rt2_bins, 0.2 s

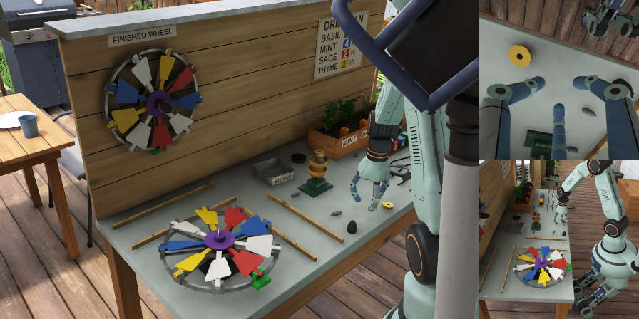R 204 -334 892, 0 0 -100, 47 88 0, 46, tips 0 -31 146, 27 15 146, -27 15 146. Base. Camera -53 729 1607, 49 -72 -49, -82 -57 0

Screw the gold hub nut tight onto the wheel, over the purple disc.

0 124 122 137 128 128 121 172 128 128 128 128 128 128 128 128 128 128 128 128
